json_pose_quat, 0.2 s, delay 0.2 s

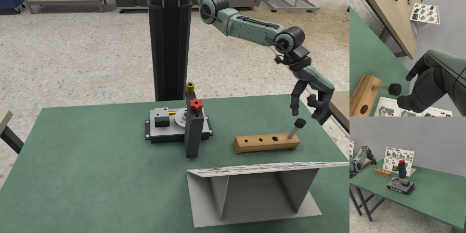R 756 365 179, 51 -20 -84, 36 93 0, 27, tips 19 24 149, 20 88 150, 8 52 89, -13 48 80. Base. Camera 1158 -185 677, -67 12 -73, 16 99 2
{"arm": {"position": [0.756, 0.365, 0.179], "rotation": [0.282, 0.174, 0.942, -0.053], "gripper": 0.027, "thumb": [0.019, 0.024, 0.149], "index": [0.020, 0.088, 0.150], "middle": [0.008, 0.052, 0.089], "ring": [-0.013, 0.048, 0.080]}, "base": [0.000, 0.000, 0.000]}

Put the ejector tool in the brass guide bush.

{"arm": {"position": [0.756, 0.364, 0.174], "rotation": [0.284, 0.152, 0.946, -0.045]}}
